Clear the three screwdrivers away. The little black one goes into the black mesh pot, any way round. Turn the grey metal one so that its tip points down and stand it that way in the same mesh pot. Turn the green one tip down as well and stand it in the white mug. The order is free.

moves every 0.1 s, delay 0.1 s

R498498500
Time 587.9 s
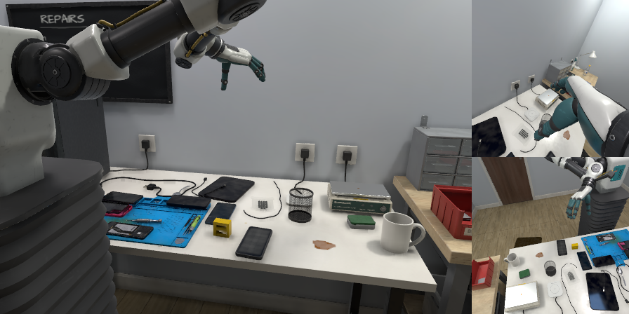C517 R505516511518587546593470520096t515488623i521606624m504606625r487607622l472604602e498469408

Rm500498500
Ri498500500m500481499r500489501l500498501
R499499501i496500500m500456485r500458494l502476507
Ri495500500m502446462r502437467l506446496
Rm502461457r503451448l507440468
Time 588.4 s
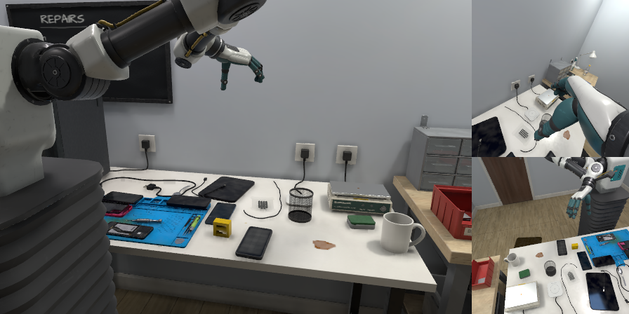C517 R505516511518587546593471520085t515488623i518605624m504570616r487575619l473587608e498469408

Ri498500500m502484471l505464455
Rl501490466
Rm500499494l500501485
Rm500500495r500500498
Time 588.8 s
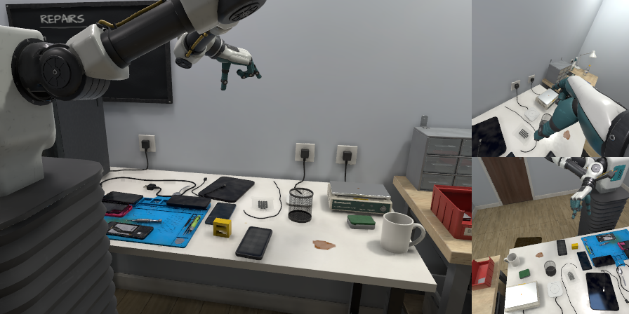C517 R505516511518587546593471520072t515488623i515605624m506544579r490539571l479538564e498469408

Rr500501496l500501497
R498497502501499500500r500501496
R498495505502498500500r500500498
R498493508504496500500r500500499
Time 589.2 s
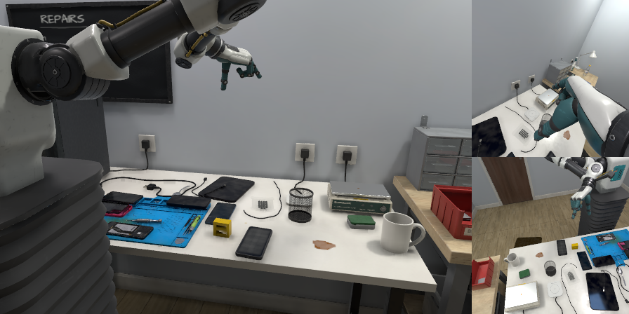C517 R505516512517587547593470521072t515488623i515606624m506544574r490540567l478539559e498469408

R497491511505494500500
R497488513506493500500
R497485515508491499500
R496483517510490499500
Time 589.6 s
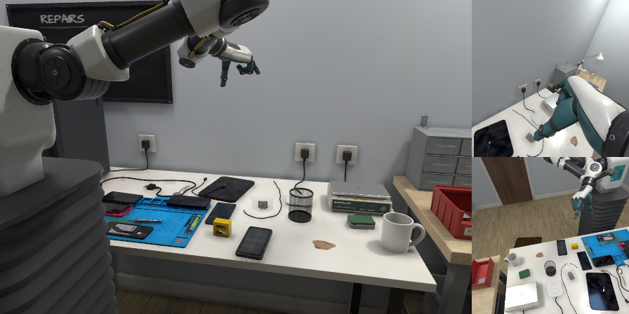C517 R504512517513583554591469526072t515488623i515606624m506544574r490540566l478539559e500473406

R495481518511488498500
R495478518511487497500
R494476517512486496500
R493475516513485495500
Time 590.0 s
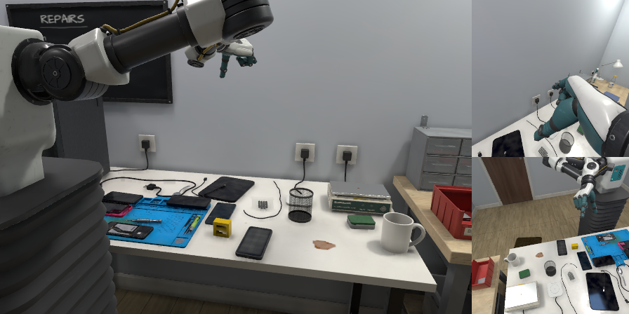C517 R503504525505574568585461536072t515488623i515606624m506544574r490540566l478539559e502479405

R493474515513484494500
R492473512513483492500
R491474509513483490500
R490476507514483488500
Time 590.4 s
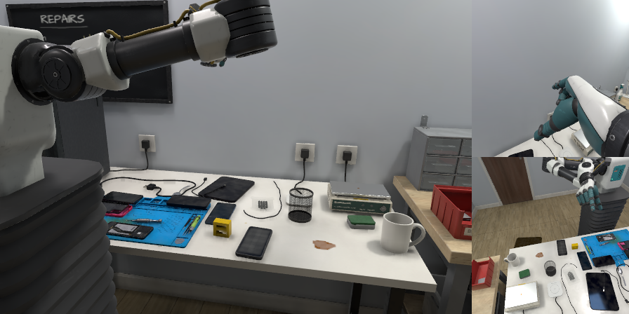C517 R500493531494561579570446546072t515488623i515606624m506544574r490540566l478539559e505489403

R489480505513483486500
R488484502512483484500
R487489500511483483500
R487496498509483482500
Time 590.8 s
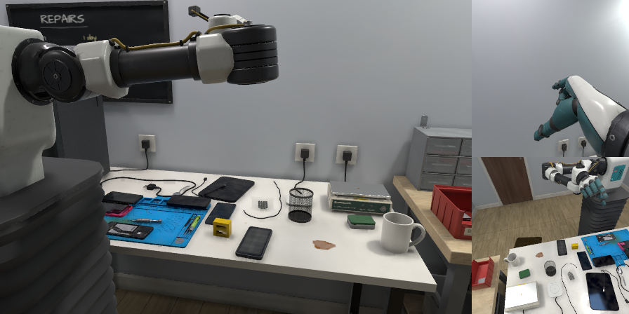C517 R495485532485548586544425549072t515488623i515606624m506544574r490540566l478539559e506502403

R487504497507484480500
R486511497506485479500
R486519497505486478500
R487526498502486478500e494537508
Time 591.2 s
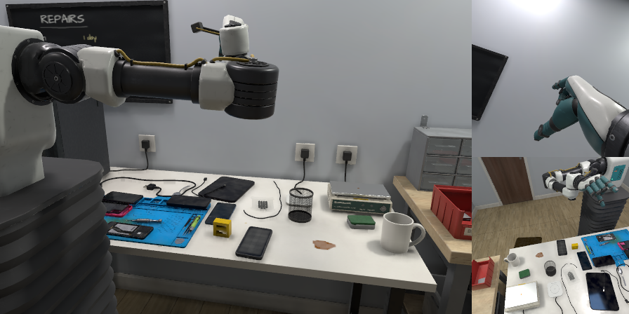C517 R490488531480545587509413548072t515488623i515606624m506544574r490540566l478539559e506517405

R488534499500487478500e493536510
R488537499498487478500
R488550500495487478500
R490552500493487479500
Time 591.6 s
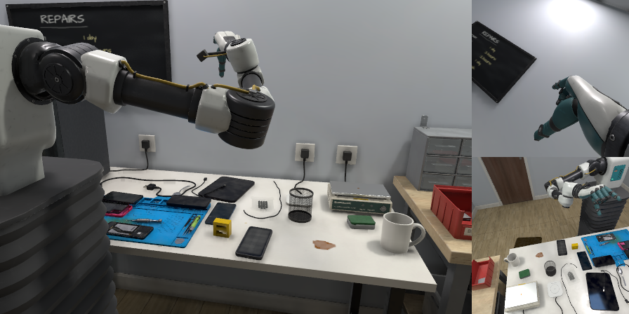C517 R485504530480552583473416546072t515488623i515606624m506544574r490540566l478539559e503531409

R490556500492487479500
R490559500490487480500
R491559498489488482500
R491559496488488484500
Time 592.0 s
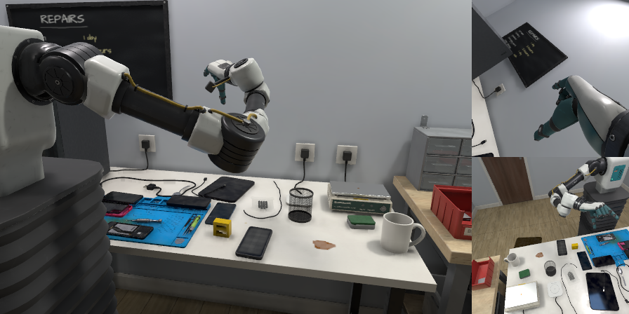C517 R482529530483567572442434547072t515488623i515606624m506544574r490540566l478539559e498544415

R491559494487488485500
R491557493486487486500
R491554492485487487500
R490551490485488489500
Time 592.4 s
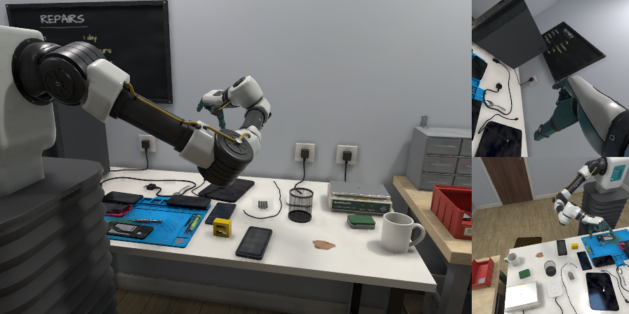C517 R479555527487582556422457545072t515488623i515606624m506544574r490540566l478539559e492553422

R490547489485489491500
R490543487486489492500
R490537487487489493500
R490532487487489494500
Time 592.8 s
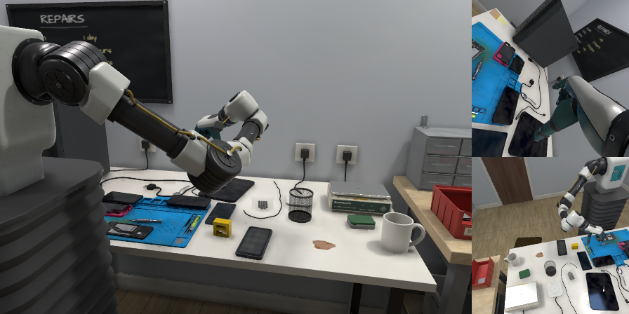C517 R475575522491593536411476538072t515488623i515606624m506544574r490540566l478539559e486559427

R490528488488490495500
R491524488489492496500
R492520489490493497500
R492515490491494498500
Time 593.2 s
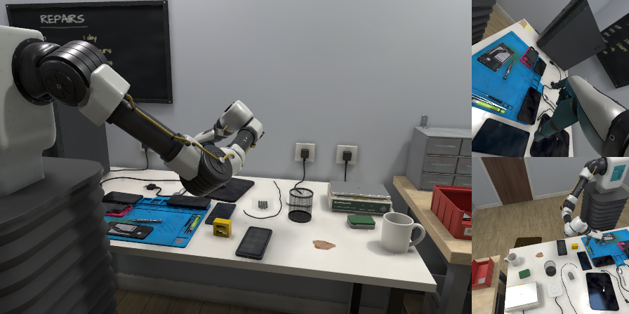C517 R472588516493598519405488529072t515488623i515606624m506544574r490540566l478539559e481562432

R493511492493494498500
R495508493495496499500
R496505495496497499500
R497503496
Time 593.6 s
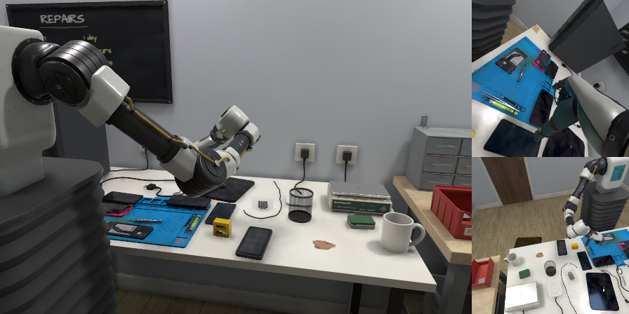C517 R470593513494599510403492523072t515488623i515606624m506544574r490540566l478539559e479564434

hold
hold
hold
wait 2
R498496499
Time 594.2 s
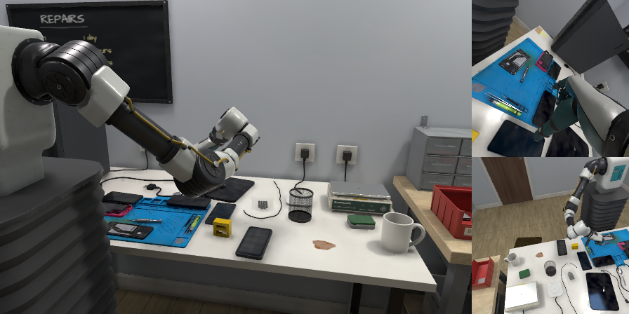C517 R470594512495599508403493522072t515488623i515606624m506544574r490540566l478539559e479564434

hold
hold
hold
R499503500t500509502i500491502
R499508500t500512502i500489502
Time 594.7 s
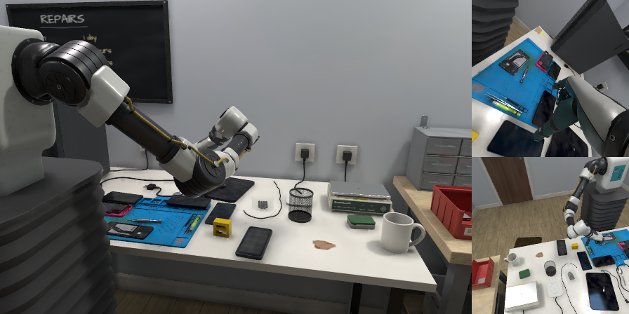C517 R469593512495599509403493522071t515488623i515605624m506544574r490540566l478539559e479564434

R498515499t500513501i500487500
R498519499t500509498i500489494
R498522499t500509492i500489488
R499523499t500511485i501489484
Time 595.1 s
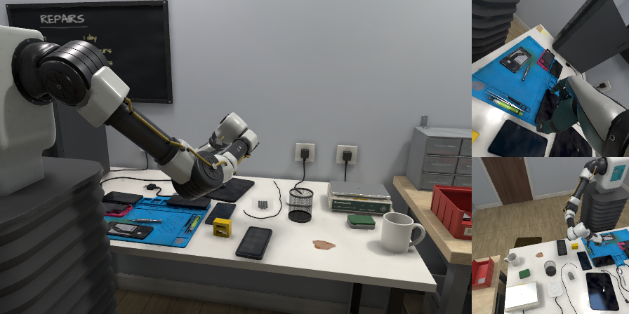C517 R469600512495600508403493522046t515504624i515586622m506544574r490540566l478539559e477566433

R499523499t501510484i501490488
R499522499t501511489i501490494
R499522500t501511496i501491499
R499523499t501511499i501488500
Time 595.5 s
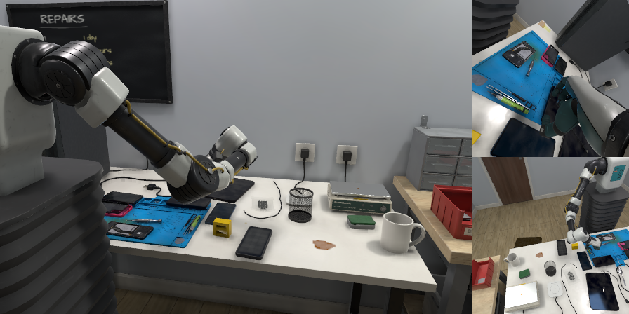C517 R469610512495599508403493522024t517519607i517572608m506544574r490540566l478539559e474568433

R499522499t501509499i501489500
R499522499t501506500i501495500
R499517500t500505500i500496500
R499511500t500504500i500499500
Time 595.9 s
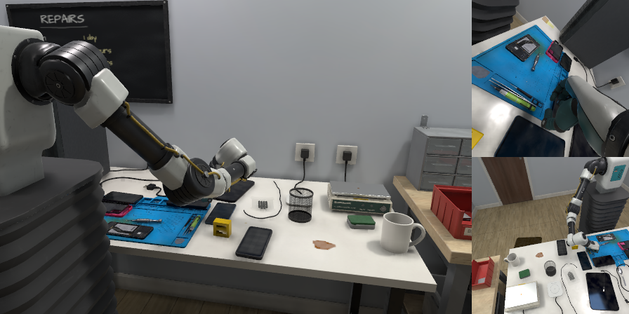C517 R469621512495600508403493522008t518530607i518562608m506543574r490540566l478539559e472570434

Rt500499499i501494498m500500499r500500499
R498500499t500499500i500499500m500500501r500501500
Rt500501499i500497499m500500501
Rt501508497i501494497m500500498r500500498l501500498
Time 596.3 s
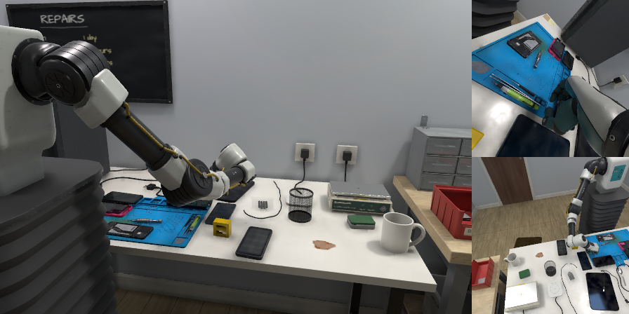C517 R469623512495599508403493522005t518531606i518559607m506543574r490540566l478539559e471570434

Rt500501500i500499500m500501500r500499500l501500500
Rt500500501i500503501m500500501r500500501
Ri499505502l500500501
R498503502
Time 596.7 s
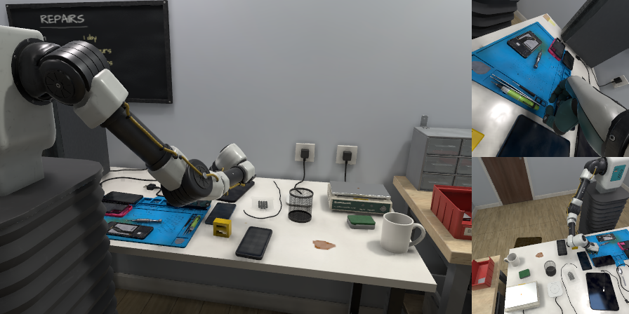C517 R469623512495599508403493522002t518534606i519558607m506543574r490540566l479539559e471570434

R496510505500499500500
R494517508
R493521509
R494520507
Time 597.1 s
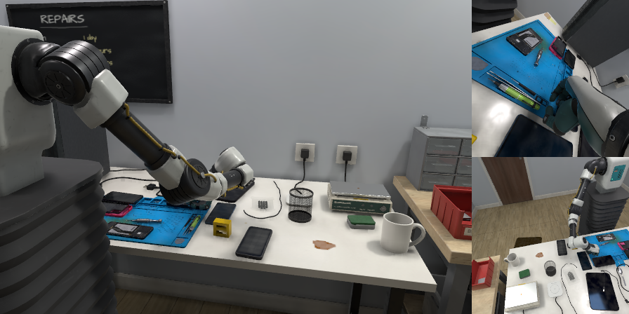C517 R468628515494599508402493521002t518534606i518560608m506543575r490540566l479539559e468571439

R496515503
R498509500
R499507499500500500500
R500507498
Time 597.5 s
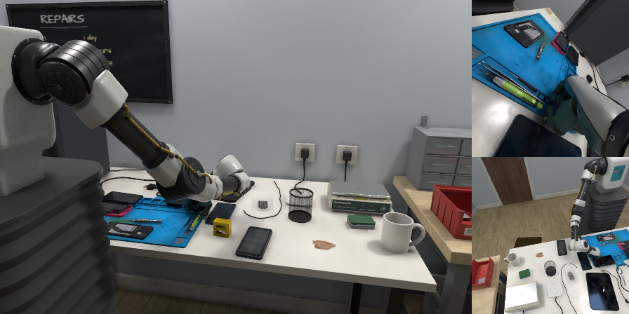C517 R466634516494599509403492521002t518534606i518559606m506543575r490540566l479539559e467570442

R500507498
Rt500500501i500500502
Rt500502500i500500501m500500499r500500499
Rt500504499i500498500m500500497r500500497l500500498
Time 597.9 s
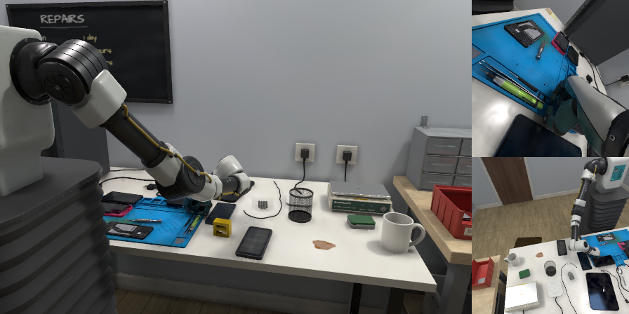C517 R467634516494599509402492521002t518534606i519560606m506543574r490540566l479539559e467570442

Rt500505499i500497500
Rt500504499i500497500m500500497r500500497l501500497
R501505498t500503499i500497500m500500497r500500497
R501501498m500500497r500500497l501501498
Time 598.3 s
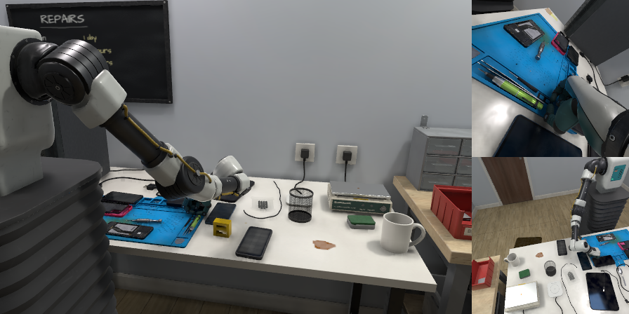C517 R466634516494599509403492521000t518538605i519558605m506543570r490540562l479539556e466570442

R501496498m500500497r500500497l500500498
R502495496i500498501m500500497r500500497l500500498
R501496495t500495502i499503502m500500503r500500502l500500502
R500500496l500499503
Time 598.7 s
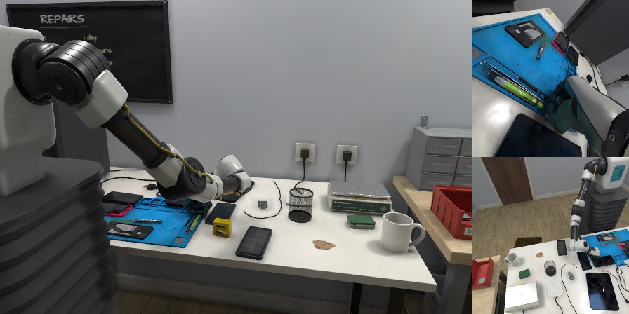C517 R467634515494600508402493521000t518539604i519557606m506543568r491540560l479540555e467571440

R499503498
Rt500498501m500500502r500500502l500500502
Rm500500502r500500502l500500502
Rt500498502m500500502
